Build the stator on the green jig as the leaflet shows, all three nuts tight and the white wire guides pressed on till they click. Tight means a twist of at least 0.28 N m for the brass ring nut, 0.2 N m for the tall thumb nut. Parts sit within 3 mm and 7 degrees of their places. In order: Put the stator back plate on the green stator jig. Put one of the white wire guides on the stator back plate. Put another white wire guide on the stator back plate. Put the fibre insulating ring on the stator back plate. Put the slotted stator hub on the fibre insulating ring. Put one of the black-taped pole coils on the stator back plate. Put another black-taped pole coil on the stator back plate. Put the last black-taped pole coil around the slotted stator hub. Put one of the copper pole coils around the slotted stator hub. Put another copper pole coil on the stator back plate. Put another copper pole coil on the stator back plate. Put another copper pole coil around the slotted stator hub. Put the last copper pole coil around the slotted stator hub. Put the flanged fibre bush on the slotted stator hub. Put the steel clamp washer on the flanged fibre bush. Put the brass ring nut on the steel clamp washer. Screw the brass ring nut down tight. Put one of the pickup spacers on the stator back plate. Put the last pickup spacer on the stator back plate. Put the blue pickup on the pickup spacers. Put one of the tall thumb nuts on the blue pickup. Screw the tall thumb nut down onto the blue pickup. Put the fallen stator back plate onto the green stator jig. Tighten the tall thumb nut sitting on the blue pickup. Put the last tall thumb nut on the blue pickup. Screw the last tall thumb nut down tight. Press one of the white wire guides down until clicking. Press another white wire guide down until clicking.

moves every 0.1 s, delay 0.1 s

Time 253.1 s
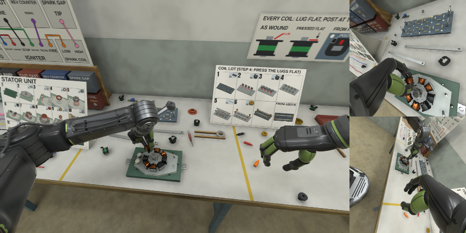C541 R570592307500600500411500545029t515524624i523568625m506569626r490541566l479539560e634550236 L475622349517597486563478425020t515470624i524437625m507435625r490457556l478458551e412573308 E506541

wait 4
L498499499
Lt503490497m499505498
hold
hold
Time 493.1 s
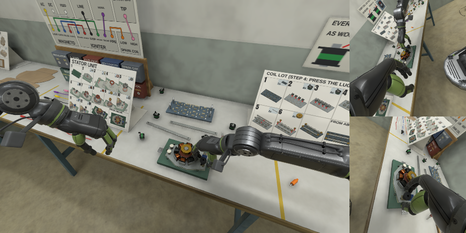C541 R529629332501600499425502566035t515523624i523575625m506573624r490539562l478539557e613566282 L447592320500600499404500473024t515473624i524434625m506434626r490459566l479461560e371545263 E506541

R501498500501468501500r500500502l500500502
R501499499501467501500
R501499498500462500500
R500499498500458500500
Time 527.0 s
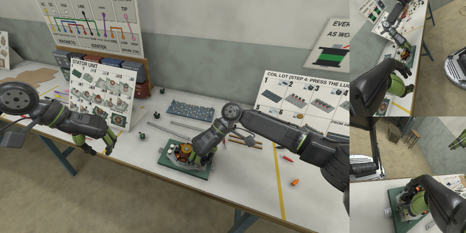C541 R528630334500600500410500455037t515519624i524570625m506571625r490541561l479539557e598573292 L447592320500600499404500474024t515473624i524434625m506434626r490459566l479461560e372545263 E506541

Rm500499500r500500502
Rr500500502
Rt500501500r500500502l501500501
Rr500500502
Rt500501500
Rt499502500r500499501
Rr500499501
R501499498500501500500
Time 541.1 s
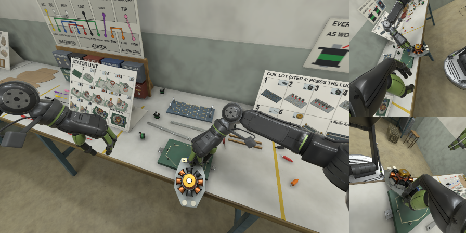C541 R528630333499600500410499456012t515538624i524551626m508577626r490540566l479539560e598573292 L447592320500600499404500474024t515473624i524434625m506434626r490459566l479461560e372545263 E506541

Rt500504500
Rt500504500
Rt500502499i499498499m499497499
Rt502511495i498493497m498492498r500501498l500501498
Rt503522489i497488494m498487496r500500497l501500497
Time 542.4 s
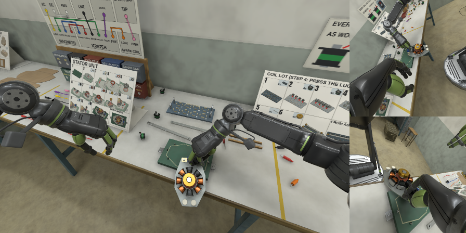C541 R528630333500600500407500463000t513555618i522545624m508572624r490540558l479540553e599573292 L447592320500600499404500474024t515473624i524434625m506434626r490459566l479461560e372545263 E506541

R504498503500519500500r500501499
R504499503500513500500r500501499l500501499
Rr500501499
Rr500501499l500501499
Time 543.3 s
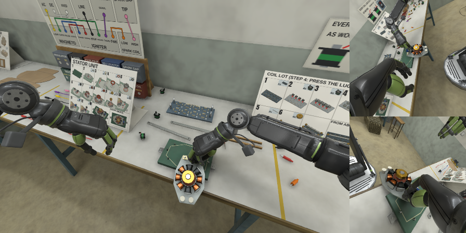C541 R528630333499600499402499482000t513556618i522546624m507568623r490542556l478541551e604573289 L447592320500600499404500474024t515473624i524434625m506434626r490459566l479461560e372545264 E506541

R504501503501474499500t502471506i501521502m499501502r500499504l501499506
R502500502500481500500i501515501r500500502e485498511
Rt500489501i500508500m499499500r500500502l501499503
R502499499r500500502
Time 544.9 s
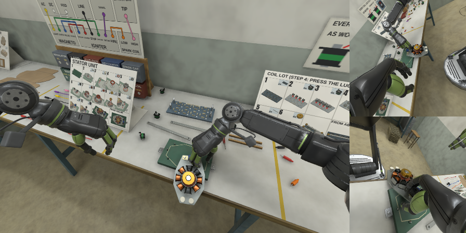C541 R529630333499600500410499456031t515524625i524569624m506571625r490540566l479539559e598573292 L447592320500600499404500474024t515473624i524434625m506434626r490459566l479461560e372545263 E506541

Rt500505500i500497501m500499500
Rt500505500i500495500m500499500
Rt500504500i500494500
Rt500505500i500494500m500499500
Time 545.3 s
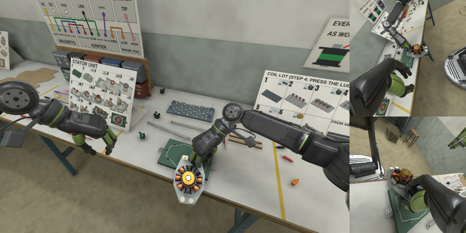C541 R528630333499600500410499457023t515530625i524566626m507571626r490540566l479539559e598573292 L447592320500600499404500474024t515473624i524434625m506434626r490459566l479461560e372545263 E506541

Rt500505500i500494500
Rt500504500i500494500
Rt500505500i500494500
Rt500505500i500494500
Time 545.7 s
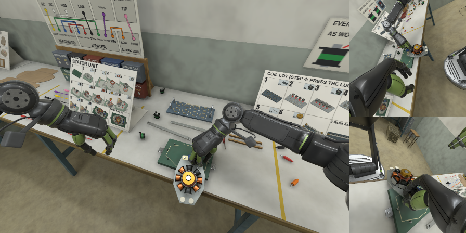C541 R528630333499600500410499457014t515536625i524558626m507572626r490540566l479539559e598573292 L447592320500600499404500474024t515473624i524434625m506434626r490459566l479461560e372545263 E506541

Rt500505500i500494500
Rt500502499i500497499m500497499
Rt501511495i498494497m499493498r500501498l500500499
Rt503521490i497490495m499487496r500500497l500500497
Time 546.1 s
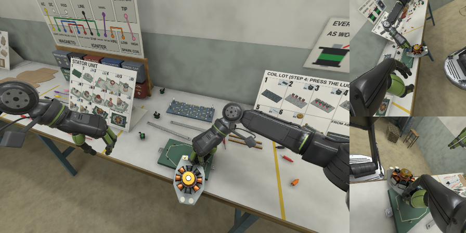C541 R529630333499600500410499457005t515541625i524552626m507571626r490540566l479539559e598573292 L447592320500600499404500474024t515473624i524434625m506434626r490459566l479461560e372545263 E506541

Rt504527485i496487493m499484494r500500497
Rt505523487r500500497l501501497
Rt506519489i498486493m499488495r500500497
R502498501501501500500i499485493l501501498
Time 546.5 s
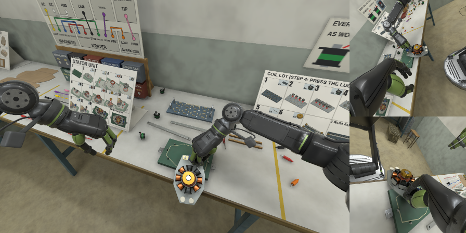C541 R528630333500600499410499457000t511552619i520551624m507565624r491540563l479539556e598573292 L447591320500600499404500474024t515473624i524434625m506434626r490459566l479461560e372545263 E506541

R502498501501502500500t506517491i498488494r499500497l500500498
R502498502500508500500t503510495i496495498l500500498
R502498502500515500500r499500497l500500498
R503498502501519501500r500501497l500501498
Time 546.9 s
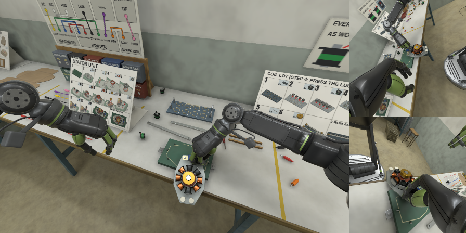C541 R528630333500600499408500461000t515559616i523544622m507565624r490540559l479540554e599573292 L447592320500600499404500474024t515473624i524434625m506434626r490459566l479461560e372545263 E506541

R503499502501519501500t505510494i498491495m499488495
R503499503501512501500t505511494i498490495l500501499
Rr499501499l500501499
Ri497495498
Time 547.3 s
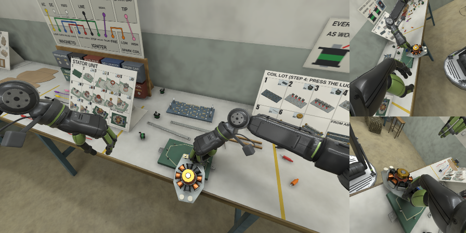C541 R528630333500600500402500482000t514559617i523543621m507565624r490541557l479541552e604573288 L447591320500600499404500474024t515473624i524434625m506434626r490459566l479461560e372545264 E506541

hold
Rr500501499
R502499502500501500500t503500499i498500500m499492497r500500501l500499501
R502499502500497500500t502481506i501514503m499499500r500499504l501498505
R502499502501484500500t501467507i501519502m499504501r500499506
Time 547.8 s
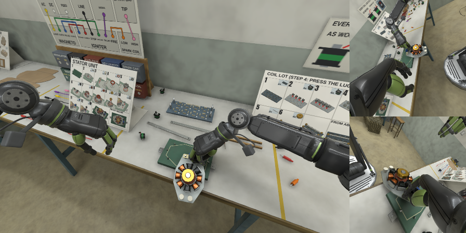C541 R528630333500600499402500482000t514559617i523545623m507565624r490543557l478542551e604573288 L447592320500600499404500474024t515473624i524434625m506434626r490459566l479461560e372545263 E506541

R501499501501474500500i502524503m499505501r500499505l500499506e480498515
R500500500500481500500t502477504i501515501m499504500r500499503l500499504
R500499499500492500500i500507500r500500504
Rr500500504
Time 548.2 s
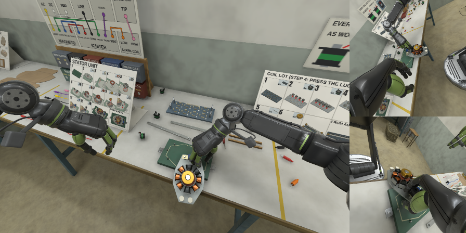C541 R528631334499600500410499457027t515527624i524568626m506571625r490541563l478539558e598573292 L447592320500600499404500474024t515473624i524434625m506434626r490459566l479461560e372545263 E506541

Rr500500505l500500501
Rm500499500r500499503
Rm500498500r500499500
Rr500500498
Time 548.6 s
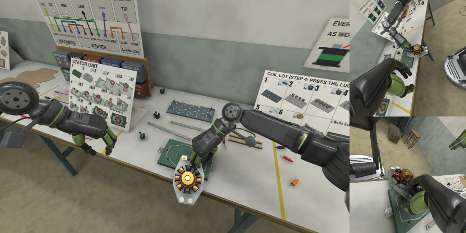C541 R528630333499600500411499455033t515523624i524570625m506572625r490540568l478539560e598573292 L447592320500600499404500474024t515473624i524434625m506434626r490459566l479461560e372545263 E506541

R501499499500501500500m500497500
R501499499500502500500t500503500i500497500m500498499
R501499499500502500500t500505500i500495500m500499499
Ri500495500
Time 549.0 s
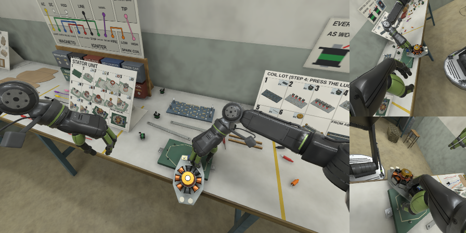C541 R528630333500600500410500457030t515525624i524568625m506571626r490540566l478539560e598573292 L447592320500600499404500474024t515473624i524434625m506434626r490459566l479461560e372545263 E506541

R501499500t500504500i500495500
Rt500504500i500495500
Rt500504500i500495500m500499500
Rt500504500i500495500
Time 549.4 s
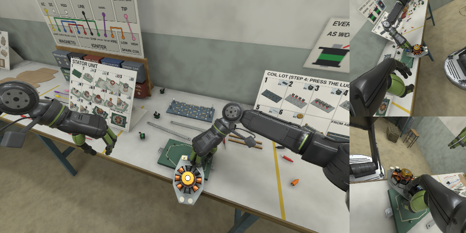C541 R529630333500600500410500457021t515530624i524562625m507572625r490540566l478539560e598573292 L447592320500600499404500474024t515473624i524434625m506434626r490459566l479461560e372545263 E506541

Rt500504500i500495500
Rt500504500i500495500m500499500
Rt500504500i500494500
Rt500504500i500494500
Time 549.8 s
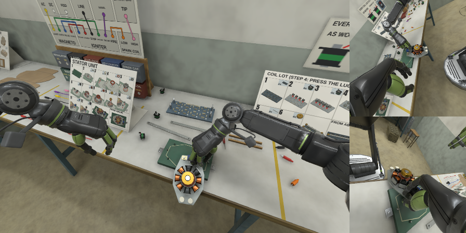C541 R528630334500600500410500457014t515535624i524555626m507572626r490540566l478539560e598573292 L447592320500600499404500474024t515473624i524434625m506434626r490459566l479461560e372545263 E506541

Rt500504500
Rt500504500
Rt500504500
Rt500501499i499498499m499498499
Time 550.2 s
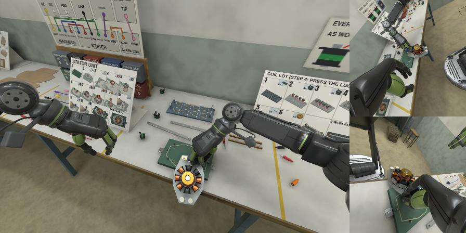C541 R528630334500600500410500457007t515540624i524551626m507572626r490540566l478539560e598573292 L447592320500600499404500474024t515473624i524434625m506434626r490459566l479461560e372545263 E506541

Rt501509496i498494498m499493498r500500498l501500499
Rt502519491i496489495m499488496r500500497l501500497
Rt504528485i495484492m499484494r500500497
Rt505525487r500500497l501500497
Rt506519490i496486493r500500497l501501497
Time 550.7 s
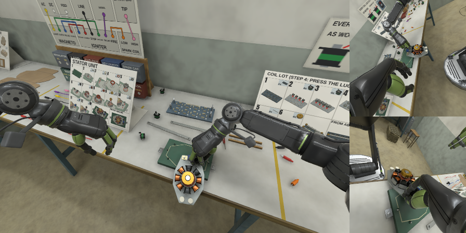C541 R528631333500600499410500457000t513550620i523548625m506568624r490540564l479539557e598573292 L447592320500600499404500474024t515473624i524434625m506434626r490459566l479461560e372545263 E506541

R503499501501501500500t505513493i497490495
R503498501501507500500r499500497l500500498
R503498501501514500500t505514492l500500498
R503498501501518501500i498488495m499488496r500500497l500500498
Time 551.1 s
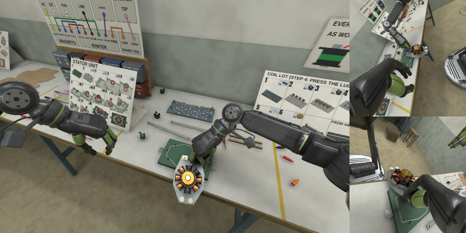C541 R528631333500600500408500460000t512555618i521545623m506566624r490540561l479540554e599573292 L447592320500600499404500474024t515473624i524434625m506434626r490459566l479461560e372545263 E506541

R503498502500519501500r500501497l500501498
R502499503500514501500i498487494
R502499503t507515492
Ri498489494m499489495r499501498l500501499
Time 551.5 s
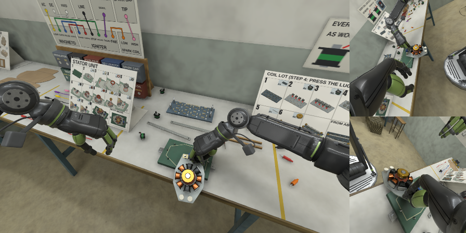C541 R528630333500600499402500482000t511555618i521545624m507565624r490541558l479540552e604573289 L447592320500600499404500474024t515473624i524434625m506434626r490459566l479461560e372545264 E506541

hold
Ri498492496
R503499502501501500500t505507496i499498498m499492497r500500501l500500501
R503499503501499500500t504488503i501510501m499498499r500500503l501498503
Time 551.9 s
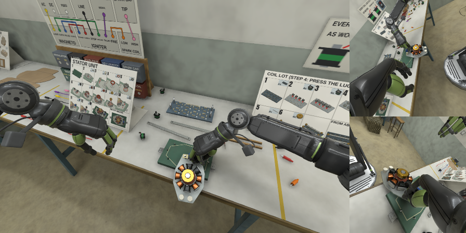C541 R528630333500600499402500483000t512556618i522545623m507565624r490542556l478541551e604573288 L447592320500600499404500474024t515473624i524434625m506434626r490459566l479461560e372545263 E506541

R502499502501487500500t503476506i502520502m499504501r500499508l501498505
R502499501500474500500t502470507i503522503m499504501r500499507l501498507e480498515
R501500500500478500500t503474506i502517503m499503501r500499506
R500499499500490500500i500508500r500500504l500500503
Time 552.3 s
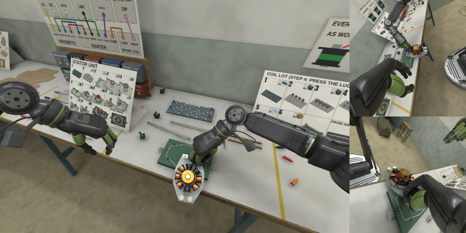C541 R529630334500600500407500463015t514536623i523562625m507569625r490541563l479539557e600573291 L447592320500600499404500474024t515473624i524434625m506434626r490459566l479461560e371545263 E506541

Rm499500500r500500503
hold
R501499499r500499500
Rm500499499r500500499
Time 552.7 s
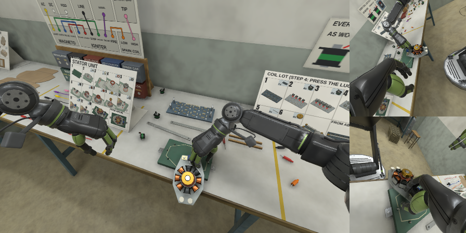C541 R529630333500600500411500455032t515524625i523570625m506571626r490540567l479539560e598573292 L447592320500600499404500474024t515473624i524434625m506434626r490459566l479461560e372546263 E506541

R500499500500501500500m500498499
R501499500500502500500r500500499
hold
Rm500498499
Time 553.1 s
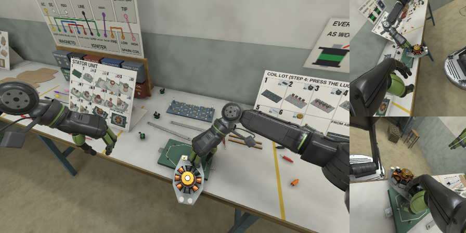C541 R528631333500600499410500456032t515524625i523570625m506571625r490540567l479539560e598573292 L447592320500600499404500474024t515473624i524434625m506434626r490459566l479461560e372545263 E506541

Rt500505499i500497500m500499499
R501499499500501500500t500506500i500496500m500499500
Ri500496500m499500500
Rt500504500i500496500
Rt500505500i500496500
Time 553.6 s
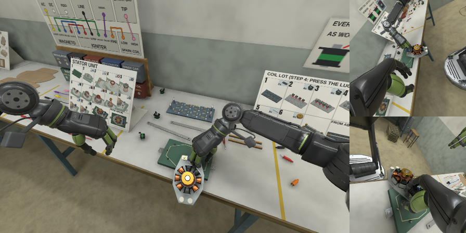C541 R529631333500600500410500457025t515529625i523566625m506572625r490540566l479539560e598573292 L447592320500600499404500474024t515473624i524434625m506434626r490459566l479461560e372545263 E506541

Rt500505500i500495500m500499500
Rt500504500i500495500
Rt500505500i500495500
Rt500505500i500495500
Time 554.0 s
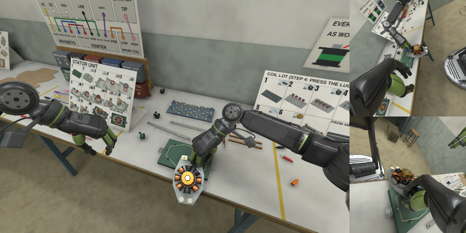C541 R529631333500600500410500457017t515534625i524561625m506572626r490540566l479539560e598573292 L447592320500600499404500474024t515473624i524434625m506434626r490459566l479461560e372545263 E506541

Rt500505500i500495500
Rt500505500i500495500
Rt500505500i500495500
Rt500506498i499498499m500496499
